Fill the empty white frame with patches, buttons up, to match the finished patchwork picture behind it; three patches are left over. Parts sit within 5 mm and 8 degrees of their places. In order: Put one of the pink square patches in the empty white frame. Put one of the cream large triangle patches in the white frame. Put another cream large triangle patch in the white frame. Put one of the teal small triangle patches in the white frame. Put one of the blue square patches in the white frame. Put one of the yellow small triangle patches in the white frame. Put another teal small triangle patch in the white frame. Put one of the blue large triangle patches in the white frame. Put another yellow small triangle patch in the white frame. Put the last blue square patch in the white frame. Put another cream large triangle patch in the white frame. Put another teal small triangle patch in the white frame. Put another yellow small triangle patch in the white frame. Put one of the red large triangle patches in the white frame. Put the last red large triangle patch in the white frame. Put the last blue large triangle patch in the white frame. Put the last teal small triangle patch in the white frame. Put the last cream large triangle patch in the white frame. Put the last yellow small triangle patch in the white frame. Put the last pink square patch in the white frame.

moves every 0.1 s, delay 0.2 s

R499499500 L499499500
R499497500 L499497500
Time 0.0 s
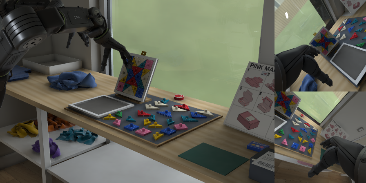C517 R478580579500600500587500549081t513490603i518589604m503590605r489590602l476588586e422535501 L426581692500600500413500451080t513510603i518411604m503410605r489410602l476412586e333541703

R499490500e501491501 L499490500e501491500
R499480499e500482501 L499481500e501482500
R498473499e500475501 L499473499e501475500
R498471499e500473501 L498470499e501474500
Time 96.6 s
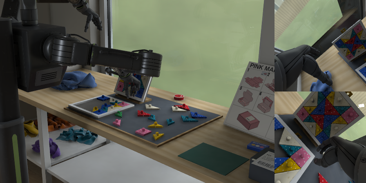C517 R492639678500600500561500580022t513522604i520556605m505557605r492534555l482532549e509581591 L441567734500600500430500429080t513510603i518411604m503410605r489410602l476412586e348527718

R571502484499530499500
R572504489499531499500
R570505493500530500500
R561507496500526499500
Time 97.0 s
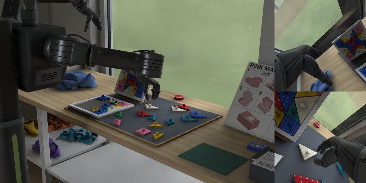C517 R517640671500600500586500552022t513522604i520556605m505557605r492534555l482532549e510580585 L441567734500600500430500429080t513510603i518411604m503410605r489410602l476412586e348527718

R549506498500521499500
R533506499500514499500
R520505500500509499500
hold
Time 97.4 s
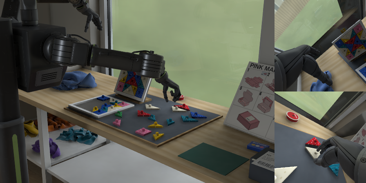C517 R540642669499600499598501521022t513522604i520556605m505557605r492534555l482532549e509581590 L441567734500600500430500429080t513510603i518411604m503410605r489410602l476412586e348527718

R503501500
hold
hold
hold
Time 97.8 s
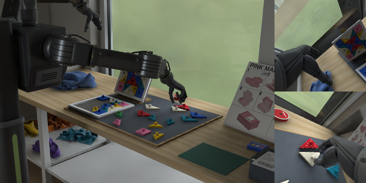C517 R545643669500600499599500514022t513522604i520556605m505557605r492534555l482532549e508582593 L441567734500600500430500429080t513510603i518411604m503410605r489410602l476412586e348527718

hold
hold
R499499500
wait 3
R498505500
R498512500501500500500
R498516500e498505505
R499515499t500503500i500497500m500498500
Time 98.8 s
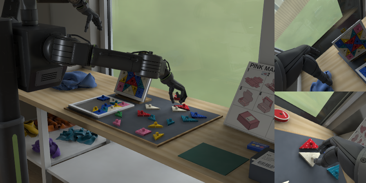C517 R545644670500600499599500514022t513522604i520556605m505557605r492534555l482532549e508583593 L441567734500600500430500429080t513510603i518411604m503410605r489410602l476412586e348527718

R499511499t500505500i500495500m500496500
R499507499t500505500i500495500
Rt500505500i500494500m500496500
Rt500504500i500494500m500496500
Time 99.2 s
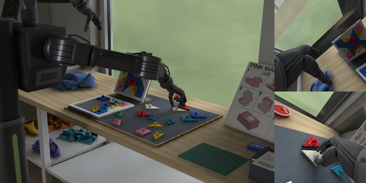C517 R545649670500600500599500514018t513524605i520554605m505555605r492534555l482532549e508584594 L441567734500600500430500429080t513510603i518411604m503410605r489410602l476412586e348527718

Rt500504500i500494500m500496500
Rt500505500i499494500m500496500
Rt500501499i499498499m501500500
Rt500506498i499497498m500498499r500500499l500501500
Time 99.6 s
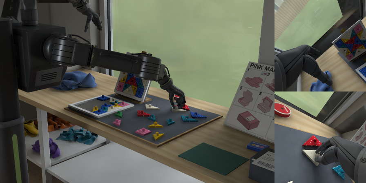C517 R545650670500600500599500514008t513529605i521548606m505551605r492534555l482532549e507585594 L441567734500600500430500429080t513510603i518411604m503410605r489410602l476412586e348527718

Rt501508497i499496498m500497498r500500497l500501498
R500498499i499497499
R499488499t501508498i499496499
R498477499500499500500m500496499r500500498l500500498
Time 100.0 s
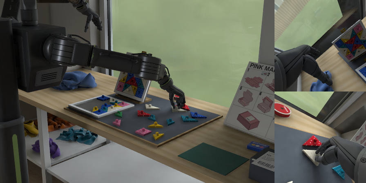C517 R545650670500600500599500514006t512530604i520546605m505550605r492534554l482533549e507585594 L441567734500600500430500429080t513510603i518411604m503410605r489410602l476412586e348527718

R493472500500495500500t501507498r500500498
R487474499499489500500
R478481499500481500500m500496498r500500498l501501498
R470489499500474500500
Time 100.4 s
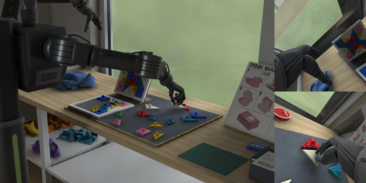C517 R544644670500600500599500515005t513530604i520546606m505550605r492534552l482533546e508582592 L441567734500600500430500429080t513510603i518411604m503410605r489410602l476412586e348527718

R463495499500469500500e503495476
R459498499500466500500i499497499r499501498l500501499e503493478
R457499499500464501500
R457500499500463501500
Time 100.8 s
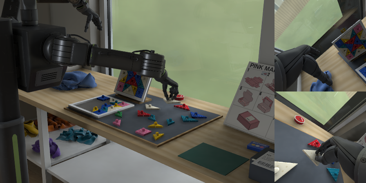C517 R535639670501600500591500542005t513530604i520546606m505550605r492534550l483534545e510580585 L441567734500600500430500429080t513510603i518411604m503410605r489410602l476412586e348527718

R457500499500463501500
R457499499500463501500
R457499499500463501500
R457499499501463501500
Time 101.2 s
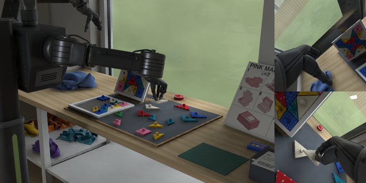C517 R520639670501600500563500577005t513530604i520546606m505550605r491535548l482535544e511578577 L441567734500600500430500429080t513510603i518411604m503410605r489410602l476412586e348527718

R457500499501463501500e501491497
R457500499500463501500e501492502
R458500499500463500500e501493506
R457500499500463500500e501495509
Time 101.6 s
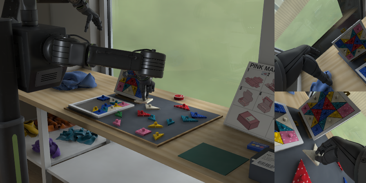C517 R504639669500600500523500597005t513530604i520546606m505550605r491535548l482535544e511576574 L441567734500600500430500429080t513510603i518411604m503410605r489410602l476412586e348527718

R457500499500463501500
R457499500500463501500
R457499500500463501500
R457500500500463501500
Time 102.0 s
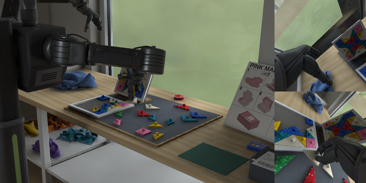C517 R490639669501600500478500598005t513530604i520546606m505550605r491535548l482535544e511574577 L441567734500600500430500429080t513510603i518411604m503410605r489410602l476412586e348527718

R457500499500463501500
R456500499500463501500
R456499499500463501500e496506530
R456500499500463501500
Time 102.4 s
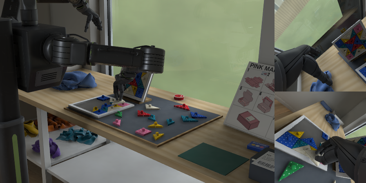C517 R475639669500600500438500578005t513530604i520546606m505550605r491535548l482535544e511575583 L441567734500600500430500429080t513510603i518411604m503410605r489410602l476412586e348527718

R457499500500463501500
R458499500500464501500
R458499499500464500500
R458500499500465500500
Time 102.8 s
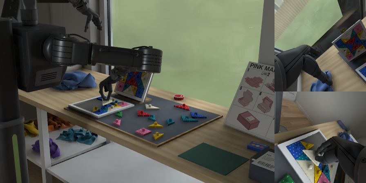C517 R459639669500600500409500542005t513530604i520546606m505550605r491535548l482535544e509578595 L441567734500600500430500429080t513510603i518411604m503410605r489410602l476412586e348527718

R464502499501469500500e485506536
R471504499500475501500e486505530
R481505498500483500500
R488504498500490500500
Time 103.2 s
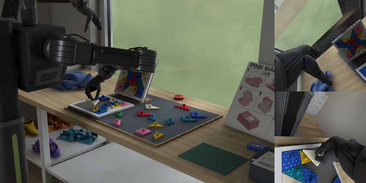C517 R445639669500600500400500501005t513530604i520546606m505550605r491535548l482535544e504581608 L441567734500600500430500429080t513510603i518411604m503410605r489410602l476412586e348527718

hold
R498501499
hold
hold
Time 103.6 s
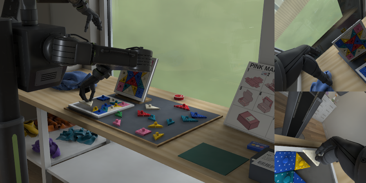C517 R440641668500600500401500484005t513530604i520546606m505550605r491535548l482535544e501582614 L441567734500600500430500429080t513510603i518411604m503410605r489410602l476412586e348527718

hold
R501506499500499500500
R501512499500498500500
R501516498
R501515498
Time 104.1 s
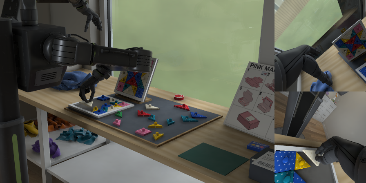C517 R440642668500600500401500484005t513530604i520546606m505550605r491535548l482535544e501583614 L441567734500600500430500429080t513510603i518411604m503410605r489410602l476412586e348527718

R501511495
R502506493
R502503492
R501501494
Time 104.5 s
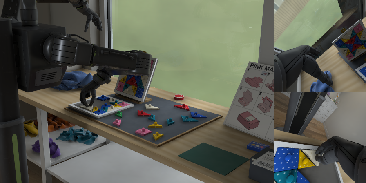C517 R440647668499600500402499483005t513530604i520546606m505550605r491535548l482535544e500586614 L441567734500600500430500429080t513510603i518411604m503410605r489410602l476412586e348527718

R501500496
hold
hold
hold
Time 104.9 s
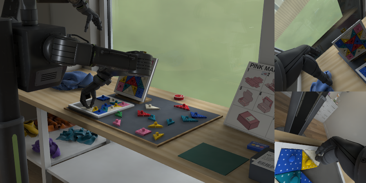C517 R441648666500600500402500483005t513530604i520546606m505550605r491535548l482535544e501586612 L441567734500600500430500429080t513510603i518411604m503410605r489410602l476412586e348527718

R499500499t501503499i500499499m500498499
R499501499t500499500i500499500m500499500
Ri500501500m500501500
Rt500499500i500502500m500502500
R500500499t500498500i500503500m500503500
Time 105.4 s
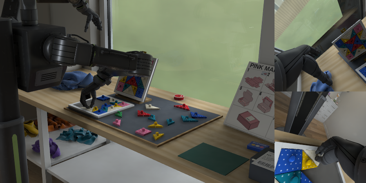C517 R441648666500600500402499483007t513529605i520546606m505551605r491535548l482535544e501586612 L441567734500600500430500429080t513510603i518411604m503410605r489410602l476412586e348527718

Rt500497500i500504500m500503500
Rt500496500i500508500m500505500r500500502l500499501
Ri500506500m500502500r500500503l501498503
Rt500498500r500499503
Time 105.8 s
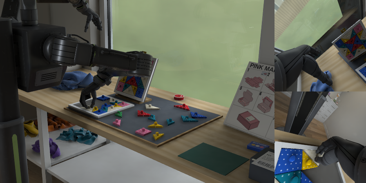C517 R441648666500600500402499483013t512527605i520550606m505554605r491535548l482535544e501586612 L441567734500600500430500429080t513510603i518411604m503410605r489410602l476412586e348527718

R500498499t500498500i500502500r500500502l500499502
R500491499t500498500i500502500m500501500r500500502l500500501
R502483498t500498500r500500502l500500501
R510479495500501500500l500500501e508485492
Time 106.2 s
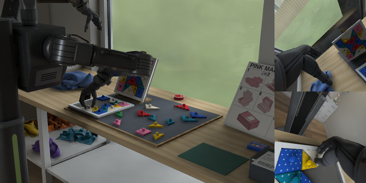C517 R441648666500600500402499483019t512524605i520555606m505555605r491534552l482533547e501586612 L441567734500600500430500429080t513510603i518411604m503410605r489410602l476412586e348527718

R521481492500503500500r500500502l500500501
R536485487500506500500l500500501
R549489483500508500500l500500501
R559493479500510500500r500500501l500500501
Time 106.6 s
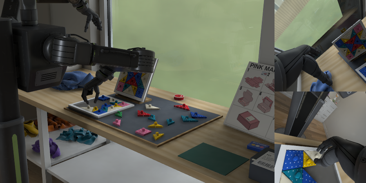C517 R445641665500600500401500485022t512522605i520557606m505557605r492534554l482533548e503582610 L441567734500600500430500429080t513510603i518411604m503410605r489410602l476412586e348527718

R565496477500511500500l501500501e513492453
R568499476500512500500e510491455
R569500477500512500500l501500501
R569501477499512499500l500500501
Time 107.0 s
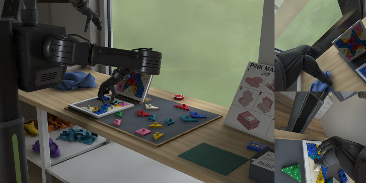C517 R466639658499600500400499497022t512522605i520557606m505557605r492534555l482533549e509580594 L441567734500600500430500429080t513510603i518411604m503410605r489410602l476412586e348527718

R568502476499511499500e503490473
R568504476500511499500e502490479
R567506477500511499500e501488484
R558507480500510499500e501493493
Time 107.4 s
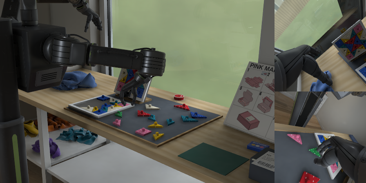C517 R491640650499600500401499512022t512522605i520557606m505557605r492534555l482533550e511577580 L441567734500600500430500429080t513510603i518411604m503410605r489410602l476412586e348527718

R546507484500508499500
R531506490500506499500
R518505494
R508502497
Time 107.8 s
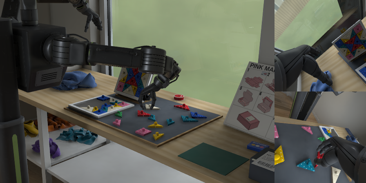C517 R511642643499600501403499523022t512522605i520557606m505557605r492534555l482533550e511574575 L441567734500600500430500429080t513510603i518411604m503410605r489410602l476412586e348527718

hold
hold
hold
R500506499499499500500
R500513499
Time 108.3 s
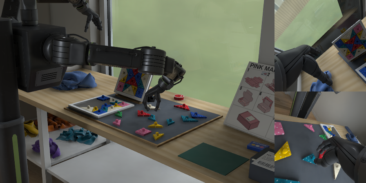C517 R514643642500600501403499525022t512522605i520557606m505557605r492534555l482533550e511575575 L441567734500600500430500429080t513510603i518411604m503410605r489410602l476412586e348527718

R500516499
R499515499500499499500t500503500i499496500m500497500
R499511499t500505500i499494500m500495500
R499508499t500505500i500494500m500495500
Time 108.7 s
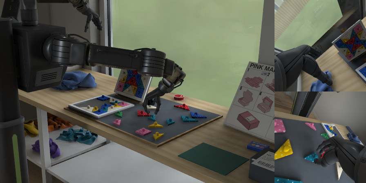C517 R515648642499600500403499524022t512522605i520557606m505557605r492534555l482533550e511576577 L441567734500600500430500429080t513510603i518411604m503410605r489410602l476412586e348527718

Rt500505500i500494500m500495500
Rt500505500i500494500m500495500
Rt500505500i500494500m500495500
Rt500501499i500498499m500499499
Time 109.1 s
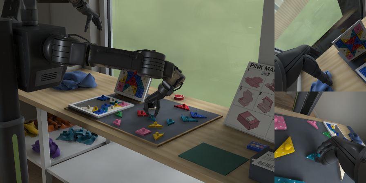C517 R515650642500600500403500524010t512528605i520549606m505551605r492534555l482533550e510578577 L441567734500600500430500429080t513510603i518411604m503410605r489410602l476412586e348527718

Rt501506498i499497498m500498498r500500499l500500499
Rt501509497i499496498m500497498r500500497l500500498
Rl501500498
R499497500l501500498
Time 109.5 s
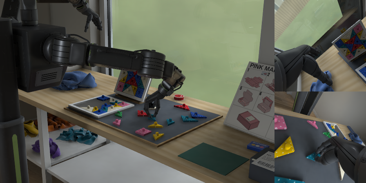C517 R515650642500600500403500524007t512529604i520547605m505549605r492534555l482533550e510578577 L441567734500600500430500429080t513510603i518411604m503410605r489410602l476412586e348527718

R499487500t501507498r500500498l501500498
R497477500500501500500r500500498
R490472503500506501500e501486490
R480474508500511501500r500500498l500500498e501486489
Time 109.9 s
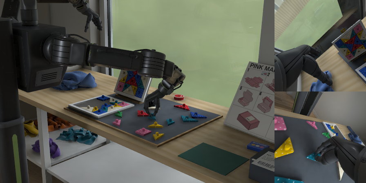C517 R515648642500600500403500524006t513530604i520547606m506549605r492534552l482533547e511578577 L441567734500600500430500429080t513510603i518411604m503410605r489410602l476412586e348527718

R466482514500519500500e500488485
R455490519500526500500e499494484
R446496524500532500500e499495487
R441498526501535500500r500501499l500501499e500492494
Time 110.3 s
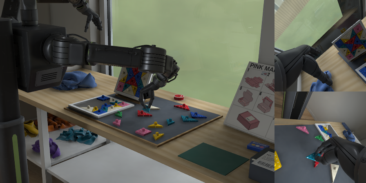C517 R507640646500600499408501539006t513530604i520547606m506549605r492534550l482533545e511573573 L441567734500600500430500429080t513510603i518411604m503410605r489410602l476412586e348527718

R437499527501537500500e501489506
R436499527501537500500e503483517
R437499526501535501500e502490526 Le501502501
R439499524502533501500e500513527
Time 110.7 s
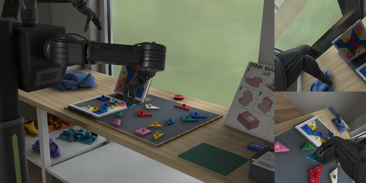C517 R487640655502600498433502574006t513530604i520547606m506549605r492535549l482534544e511570571 L441567734500600500430500429080t513510603i518411604m503410605r489410602l476412586e348527718

R439499525502533501500e498526536
R439499527502535500500
R438498529502537500500
R437498530503538500500e478539573
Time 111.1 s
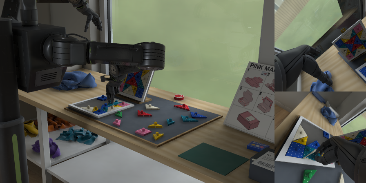C517 R465640663501600497468503595006t513530604i520547606m506549605r492535549l482534544e511571580 L441567734500600500430500429080t513510603i518411604m503410605r489410602l476412586e348528718

R443499526503535500500e472527575
R452501521503528500500e470510570
R466504514502520500500e474500554
R478504509501513500500e481498536
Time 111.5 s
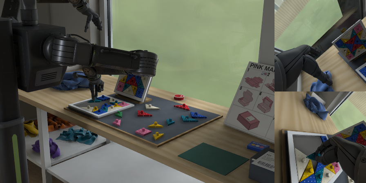C517 R444640673500600499511501599006t513530604i520547606m506549605r492535549l482534544e505583604 L441567734500600500430500429080t513510603i518411604m503410605r489410602l476412586e348527718

R489503504500507500500e489499519
Re495499508
hold
hold
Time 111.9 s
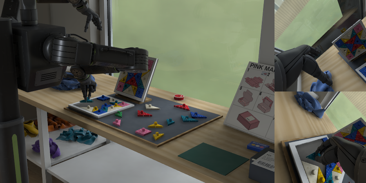C517 R436641677500600500526500597006t513530604i520547606m506549605r492535549l482534544e497584619 L441567734500600500430500429080t513510603i518411604m503410605r489410602l476412586e348527718

hold
hold
hold
R500500498
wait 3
R500506498e499496503
R500512498e498492506
R500515498499499500500e497492507
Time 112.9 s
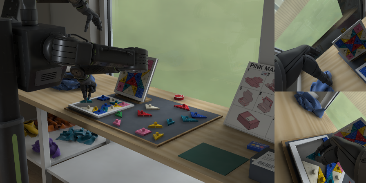C517 R436642676500600500526500597006t513530604i520547606m506549605r492535549l482534544e497583620 L441567734500600500430500429080t513510603i518411604m503410605r489410602l476412586e348527718

R499514498e497495506
R500510497e497495505
R500506497e499493504
R500503497
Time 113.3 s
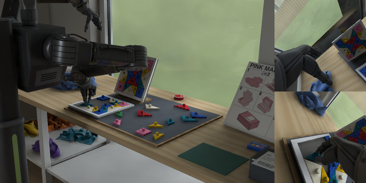C517 R436646676500600499525501597006t513530604i520547606m506549605r492535549l482534544e496581622 L441567734500600500430500429080t513510603i518411604m503410605r489410602l476412586e348527718

R500501497
hold
R500500498
hold
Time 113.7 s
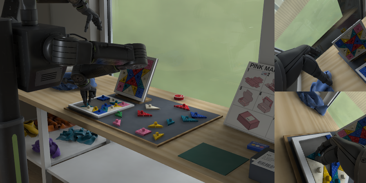C517 R436648675500600499525501597006t513530604i520547606m506549605r492535549l482534544e496580623 L441567734500600500430500429080t513510603i518411604m503410605r489410602l476412586e348527718

hold
R500500499t501504499i499498499m500498499
R500501499t499500500i500499500m500499500
Rt500499500i500501500m500501500
Rt500498500i500502500m500502500
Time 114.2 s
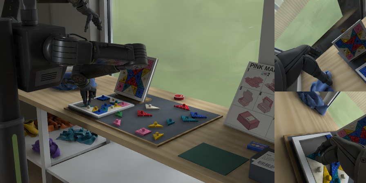C517 R436648675500600499525501597006t513529604i520547606m506549605r492535549l482534544e496580623 L441567734500600500430500429080t513510603i518411604m503410605r489410602l476412586e348527718

Rt500498500i500503500m500503500
Rt500497500i500504500m500503500
Rt500497500i500508500m500504500r500500502l500500501
Ri500508500r500498503
Ri500507500r500498503l500499504
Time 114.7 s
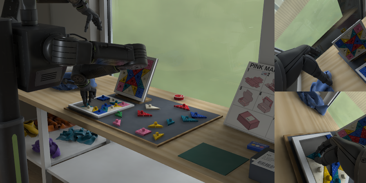C517 R436649675500600499525501597013t512526605i520550605m506553605r492535549l482534544e496580623 L441567734500600500430500429080t513510603i518411604m503410605r489410602l476412586e348527718

Rt500498500i499504500r500498503
R500499499t500497500i500501500m500502500r500500502l500500503
R500492498501501500500t500496500i500499500r500500502l500500501e500489503
R502484498l500500501e501478504
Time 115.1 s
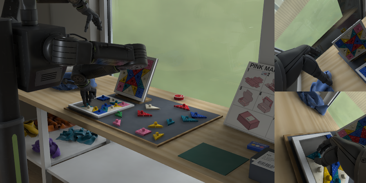C517 R437649675500600499525501597020t512524604i520558605m506555605r492533553l482533548e496580623 L441567734500600500430500429080t513510603i518411604m503410605r489410602l476412586e348527718

R510479495501502500500t500499500r500501502l501499502e506473497
R521480491501503500500e512477485
R537483484500506500500e521481468
R551487477500508500500e527483452
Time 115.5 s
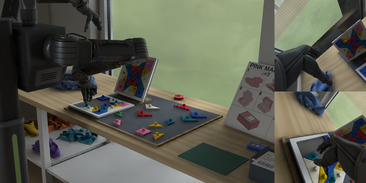C517 R438644674500600500527500596023t512521604i520557605m506557605r492533555l482533550e497574623 L441567734500600500430500429080t513510603i518411604m503410605r489410602l476412586e348527718

R561492470500510500500e528484440
R567496466500511500500e526491428
R568498462500512499500e521494422
R568499459500512499500e514496420
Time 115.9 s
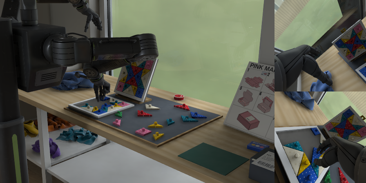C517 R457640667500600500536500593023t512521604i520557605m506557605r492534555l483532550e506568608 L441567734500600500430500429080t513510603i518411604m503410605r489410602l476412586e348527718

R566500456500512499500e505494419
R565500454499512500500
R563501452499513500500
R562501450500513500500e482508422 Le502499500
